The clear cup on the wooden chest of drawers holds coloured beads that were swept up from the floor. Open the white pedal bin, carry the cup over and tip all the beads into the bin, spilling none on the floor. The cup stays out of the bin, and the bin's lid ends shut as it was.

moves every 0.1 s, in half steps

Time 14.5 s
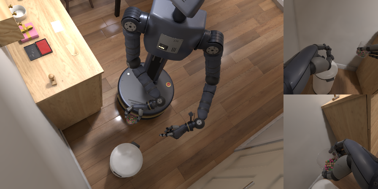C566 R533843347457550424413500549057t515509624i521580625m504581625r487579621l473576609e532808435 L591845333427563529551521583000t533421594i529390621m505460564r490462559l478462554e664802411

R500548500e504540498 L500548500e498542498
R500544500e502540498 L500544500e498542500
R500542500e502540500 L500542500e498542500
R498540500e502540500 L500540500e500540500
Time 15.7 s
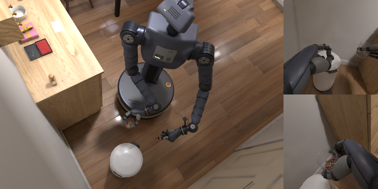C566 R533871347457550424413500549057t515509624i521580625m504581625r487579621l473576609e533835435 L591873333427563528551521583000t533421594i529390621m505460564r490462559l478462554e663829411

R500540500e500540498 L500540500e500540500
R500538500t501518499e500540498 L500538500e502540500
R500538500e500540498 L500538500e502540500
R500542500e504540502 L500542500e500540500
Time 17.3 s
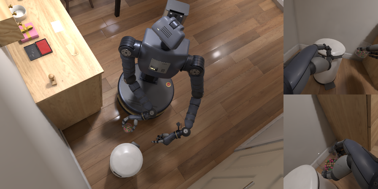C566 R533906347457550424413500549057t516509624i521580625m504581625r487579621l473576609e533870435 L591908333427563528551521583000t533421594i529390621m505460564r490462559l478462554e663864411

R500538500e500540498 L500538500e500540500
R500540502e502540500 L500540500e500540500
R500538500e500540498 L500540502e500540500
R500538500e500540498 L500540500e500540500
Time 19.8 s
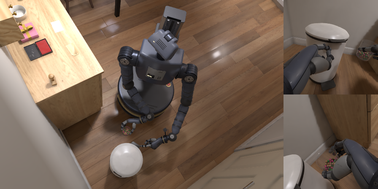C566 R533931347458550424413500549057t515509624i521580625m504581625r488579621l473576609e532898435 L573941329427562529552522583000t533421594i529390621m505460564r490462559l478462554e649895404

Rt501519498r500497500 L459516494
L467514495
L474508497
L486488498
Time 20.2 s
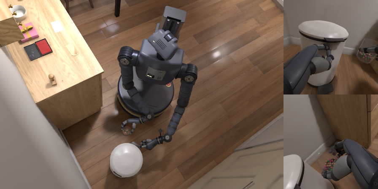C566 R533931347458550424413500549057t515509624i521580625m504581625r488579622l473576609e532898435 L565944328427562529552522583000t533421594i529390621m505460564r490462559l478462554e643895402

L496464498
L500446498
R500498500 L498434496
R507486491502498504500e492498485 L493418491i500498499
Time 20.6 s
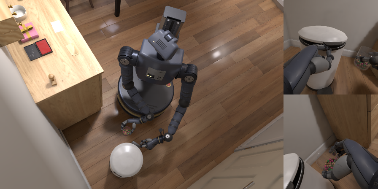C566 R533931347458550424413500549057t515509624i521580625m504581625r488579622l473576609e532898435 L564935328428563529552522583000t533421594i528392622m505460564r490462559l478462554e648895402

R514472482505492510500e485496469 L488406483i501497499
R523454471508486515500e477490454 L485400475
R528442463510482517500e471484441 L483400472i501498499
R530438459510482519500e470480431 L478404464
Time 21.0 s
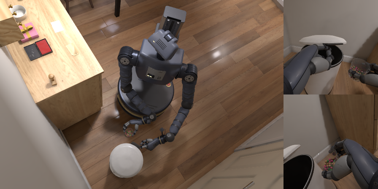C566 R538921341460550423409488540057t515509624i521580625m504581625r488579622l473576609e528896425 L561912323428563529552522583000t533421594i528390621m505460564r490462559l478462554e651891396

R528438457510480519500e472476431 L473406459
R519444454510480521500e475472434 L469410451i501499500
R509454449510482521500e475470440 L466418445
R496466442510482521500e471466441 L461426438
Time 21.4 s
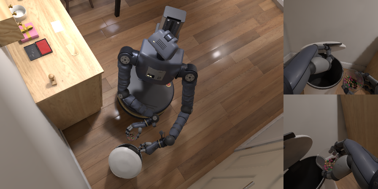C566 R543909331463550422408471526057t515509624i521580625m504581625r488579622l473576609e522890411 L555893312428563529552522583000t533421594i529390621m505460564r490462559l478462554e646886382

R483474437510482521500e468468449 L461432434
R467488433512484521500e477480470 L461444436
R458500430512486519500e480488482 L464456442
R451508433510488519500 L471468453
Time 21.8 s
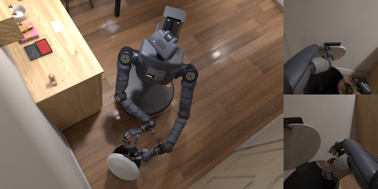C566 R537906316464551422411455511057t515509624i521580625m504581625r488579622l473576609e517885403 L546880299428562529552522583000t533421594i529390622m505460564r490462559l478462554e636876369

R447512435508488517500 L478480466
R447514435508488517500 L488490483
R447516439508490517500
R456514450507492513500
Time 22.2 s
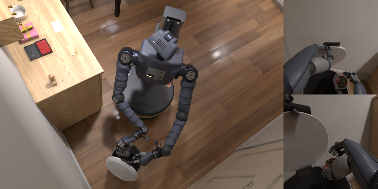C566 R525909302464551422418443501057t515509624i521580625m504581625r488579622l473576609e513881398 L543878294428563529552522583000t533421594i529390621m505460564r490462559l478462554e632873365

R470508465505494508500
R484504482
R493502495500500502500
Li500501500
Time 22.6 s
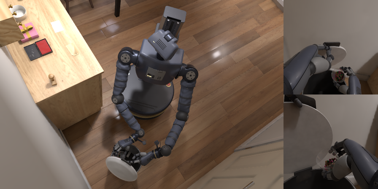C566 R521911297464551422420440498057t515509624i521580625m504581625r488579622l473576609e512879396 L543878294427563529552522583000t533421594i529390621m505460564r490462559l478462554e632873365

hold
hold
L500500500
hold
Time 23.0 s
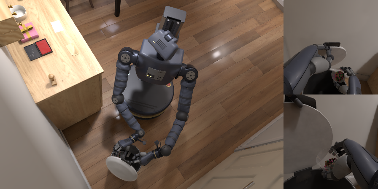C566 R521911297463551422420440498057t515509624i521580625m504581625r488579622l473576609e512879396 L543878294427563529552522583000t533421594i529391621m505460564r490462559l478462554e632873365

hold
R502500500503498506500
R504500500507496513500
R504500498510496521500
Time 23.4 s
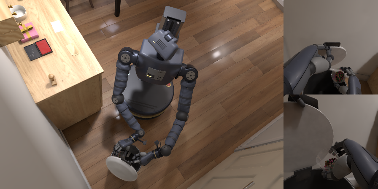C566 R521911297462552423423436495057t515509624i521580625m504581625r488579622l473576609e512879396 L543878294427563529552522583000t533421594i529391621m505460564r490462559l478462554e632873365

R506502497513494529500
R508502497514494533500
R506504497516494533500e505490491
R506502497515494531500
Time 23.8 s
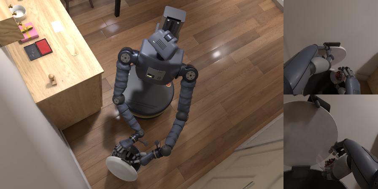C566 R522912297453550427440421484057t516509624i521580625m504581625r488579622l473576609e514878394 L543878294427563529552522583000t533421594i529391621m505460564r490462559l478462554e632873365

R508502499515494531500
R508502499515496531500 Li500499500
R508500499513498529500
R508500499513498527500
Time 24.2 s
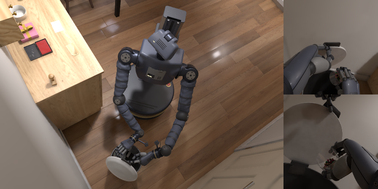C566 R523912297445546431460412474057t516509624i521580625m504581625r488579622l473576609e515877394 L543878294427563529552522583000t533421594i529391622m505460564r490462559l478462554e632873365

R506500499515498527500
R506498499515498527500 Li499499500
R508494499513498527500
R508492499513498525500
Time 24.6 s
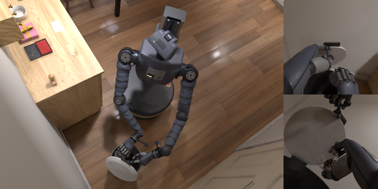C566 R524911296437541434479409463057t516509624i521580625m504581625r488579622l473576609e515876393 L543878294427563529552522583000t533421594i529390622m505460564r490462559l478462554e632873365

R508490499513500523500 Li500498499
R508490499513500523500 Li500500499
R508490501513500525500 Li500500499
R508492501511500525500
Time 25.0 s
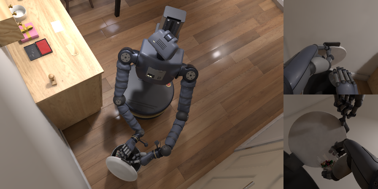C566 R526909297430535438496411455057t516509624i521580625m504581625r488579622l473576609e515875392 L543878294427563529552522583000t533421594i528390621m505460564r490462559l478462554e632873365

R510494501511500525500e501494492
R516498500511500527500e509494491
R518502502509500527500
R521504504507500527500 Li500501501
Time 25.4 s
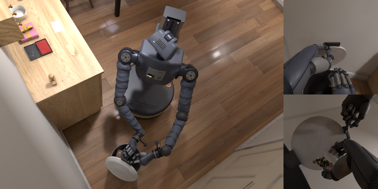C566 R529908297424525440513416448057t516509624i521580625m504581625r488579622l473576609e517875391 L543878294427563529552522583000t533421594i528390621m505460564r490462559l478462554e632873365

R519504504507500527500 Li500500501
R516504502505500524500
R512502503504500516500
R506502501503500508500
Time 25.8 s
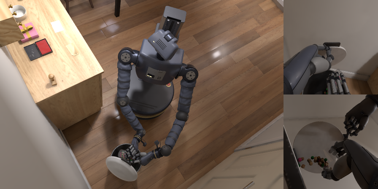C566 R532908298420514441527421445057t516509624i521580625m504581625r488579622l473576609e521875391 L543878294427563529552522583000t533421594i528390622m505460564r490462559l478462554e632873365

L500500500
hold
hold
hold
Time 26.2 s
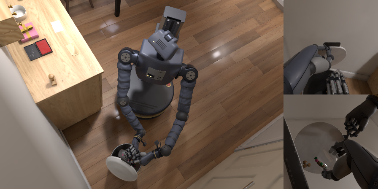C566 R532908298420513441528422444057t516509624i521580625m504581625r488579622l473576609e521875391 L543878294427563529552522583000t533421594i528390622m505460564r490462559l478462554e632873365

hold
hold
hold
hold
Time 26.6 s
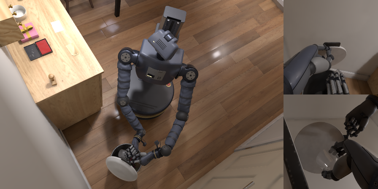C566 R532908298420513441528422444057t516509624i521580625m504581625r488579622l473576609e521875391 L543878294427563529552522583000t533421594i528390622m505460564r490462559l478462554e632873365

hold
hold
hold
hold
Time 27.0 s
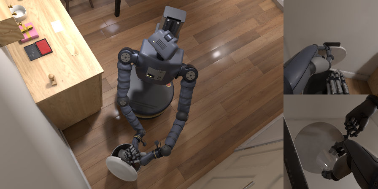C566 R532908298420513441528422444057t516509624i521580625m504581625r488579622l473576609e521875391 L543878294427563529552522583000t533421594i528390622m505460564r490462559l478462554e632873365

hold
hold
hold
hold
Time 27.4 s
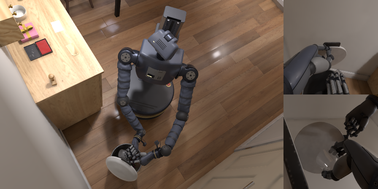C566 R532908298420513441528422444057t516509624i521580625m504581625r488579622l473576609e521875391 L543878294427563529552522583000t533421594i528390622m505460564r490462559l478462554e632873365

R494498501497500494500
R488496499496500484500
R481494496493500475500
R477494496490500467500
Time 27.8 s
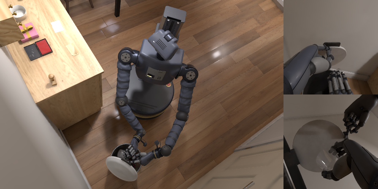C566 R530908297422520441519418447057t516509624i521580625m504581625r488579622l473576609e519875391 L543878294427563529552522583000t533421594i528390622m505460564r490462559l478462554e632873365

R475496497490500465500
R478500498488500465500
R484506500484500465500
R486512500482500468500
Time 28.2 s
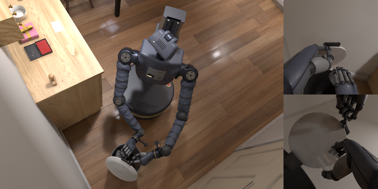C566 R526909297429535438496411455057t516509624i521580625m504581625r488579622l473576609e515875392 L543878294427563529552522583000t533421594i528390622m505460564r490462559l478462554e632873365

R488512499482500468500
R490512501482500468500
R490508501482500468500
R490504501482502468500
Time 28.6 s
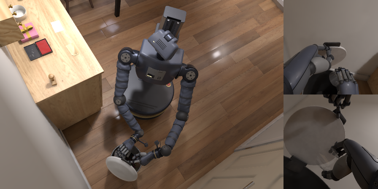C566 R524912296439542433473409467057t516509624i521580625m504581625r488579622l473576609e515877393 L543878294427563529552522583000t533421594i528390622m505460564r490462559l478462554e632873365

R490500503484504465500
R492498503484504465500
R492496503482504468500
R494496503482504468500
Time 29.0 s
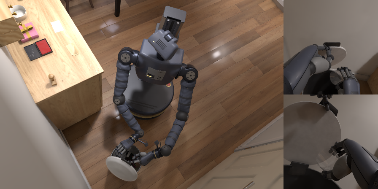C566 R522912297449548429450416480057t516509624i521580625m504581625r488579622l473576609e514878394 L543878294427563529552522583000t533421594i528390622m505460564r490462559l478462554e632873365

R494496503484504467500
R496496502484504467500
R498494504484506467500
R503492512484508467500
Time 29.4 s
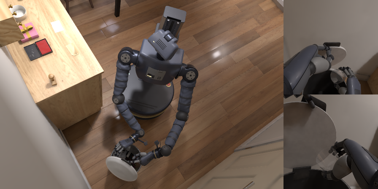C566 R522911297459551424430429491057t516509624i521580625m504581625r488579622l473576609e513879396 L543878294427563529552522583000t533421594i528390622m505460564r490462559l478462554e632873365

R522488532484510467500
R540484552485510469500e500518520 L502500502
R556482568487512473500e511520525 L509506513
R565482578487514475500e523522528 L517516526
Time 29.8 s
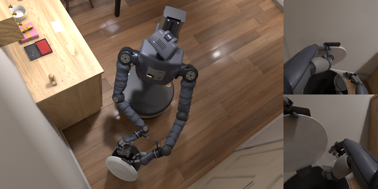C566 R530908307465551422415448504057t516509624i521580625m504581625r488579622l473576609e514883400 L544878295427563529552522583000t533421594i528390622m505460564r490462559l478462554e633874366

R567486583487514475500e531524529 L529528541
R562494586487516475500e526516519 L534538555
R543510586487520475500e525516525 L539550562
R525530580487522475500e534530551 L539562566
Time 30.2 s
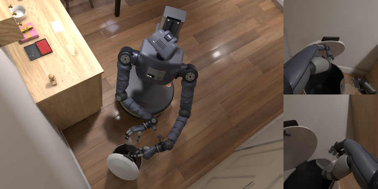C566 R542907326465550421408466520057t516509624i521580625m504581625r488579622l473576609e519887406 L551887306428563528552522583000t533421594i528390622m505460564r490462559l478462554e642882376

R502550572487522475500e529536565 L537572564
R481564564487524475500e513530561 L536578558502500500500
R468574556485524475500e497522547 L532584551
R463578550487524475500e506524560 L527590545
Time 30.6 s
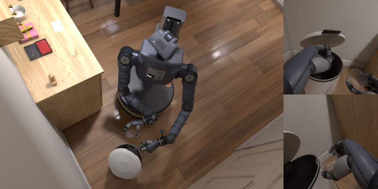C566 R540918339461549422408484536057t516509624i521580625m504581625r488579622l473576609e523894419 L558901318427563528551522583000t533421594i528390622m505460564r490462559l478462554e650889391

R466564540490520479500e537526583 L522588536
R475546531492514485500e558520586 L517584528
R486524518497508494500e542508554 L513578523
L510570517
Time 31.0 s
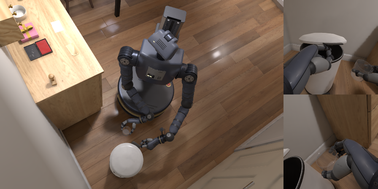C566 R533931347457550424413500549057t516509624i521580625m504581625r488579622l473576609e531898434 L563922326427562529551521583000t533421594i528391622m505460564r490462559l478462554e651893400

R500500500500500500500 L507560511i501499499
L505550510i501498499
L503540506i501499499
L502532504
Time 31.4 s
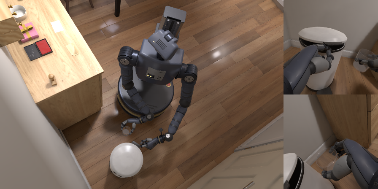C566 R533931347457550424413500549057t516509624i521580625m504581625r488579622l473576609e532898434 L564933328427562529551521583000t533421594i529390621m505460564r490462559l478462554e648895402

L500524502
L500522502
L500520502
L498520502i497502501
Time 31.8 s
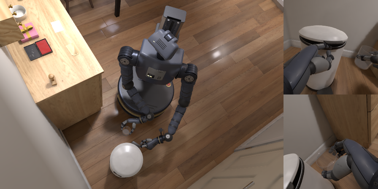C566 R533930347457549424413500549057t516509624i521580625m504581625r488579622l473576609e532898434 L565937328426562528551524583000t533421594i535387619m505460564r490462559l478462554e646895403

L498520502i495503502
L496520502i493503502
L496520502i490505503
L496520502i489505503
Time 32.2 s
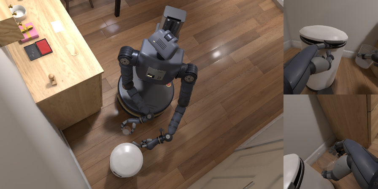C566 R533930347457549424413500549057t516509624i521580625m504581625r488579622l473576609e531898434 L565938328425561527550525583000t533421594i538385618m505460564r490462559l478462554e645895403

L496522502i487506503
L494524503i486507504
L494526503i485509504
L496528502i484510505
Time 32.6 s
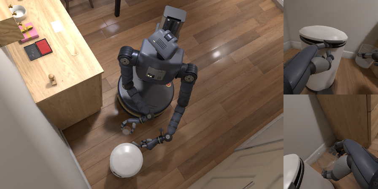C566 R533930347457549424413500549057t516509624i521580625m504581625r488579622l473576609e531898434 L565939328425561526550527582000t533421594i539384618m505460564r490462559l478462554e644896403

L500532502i483511505
L508536503i481513506
L535524508i480516507
L566506511i478517508
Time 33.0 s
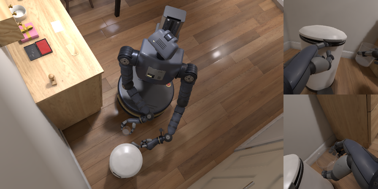C566 R533931347457549424413500549057t516509624i521580625m504581625r488579622l473576609e531898434 L567941328425561526551527582000t533421594i531384619m505460564r490462559l478462554e645896403

L586482515i488515505
L588458515i504498499e581482523
L574466514i507493498
L551474511i507493498
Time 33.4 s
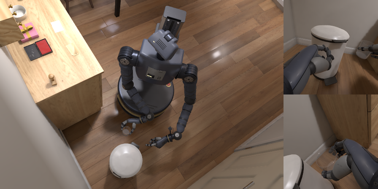C566 R533930347458550424413500549057t516509624i521580625m504581625r488579622l473576609e532898434 L584936331427563528551522583000t533421594i522395623m505460564r490462559l478462554e660893409

L527486505i505497499
hold
R500500500
hold
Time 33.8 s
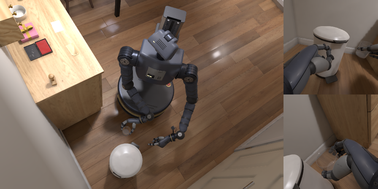C566 R533930347457550424413500549057t516509624i521580625m504581625r488579622l473576609e532898434 L589934332428563529551521583000t533421594i529390621m505460564r490462559l478462554e663892410

hold
R500496500 L500496500
R500490500e500490500 L500490500e500490502
R500484500e502482500 L500484500e500482502
R500478500e502476500 L500478500e500476500
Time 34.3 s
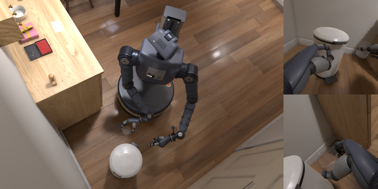C566 R533928347457550424413500549057t516509624i521580625m504581625r488579622l473576609e532896434 L589931332427563529551521583000t533421594i529390621m505460564r490462559l478462554e663890410

R500474500e500470500 L500474500e500472500
R500466500e500464500 L500466500e500464500
R500460500e500460500 L500460500e500460502
R500454500e500460502 L500454500e502458502
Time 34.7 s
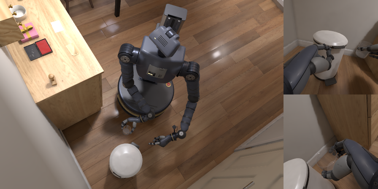C566 R533921347457550424413500549057t516509624i521580625m504581625r488579622l473576609e532889434 L589924332427563529551521583000t533421594i529390621m505460564r490462559l478462554e663883409

R500450500e498460502 L500450502e504458502
R500452500e498460500 L500452502e504458502
R500456500e498460500 L500456500e502458500
R500460500e500460500 L500460500e500460500
